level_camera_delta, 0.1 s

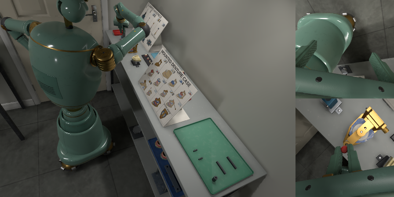R -121 713 1380, 6 94 33, 99 -1 -16, 12. L -663 1094 1131, 19 96 -19, 24 15 96, 110. Base. Camera 1744, 8 72 68, 99 -11 0

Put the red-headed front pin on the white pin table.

R500506500500500500488 B500500500
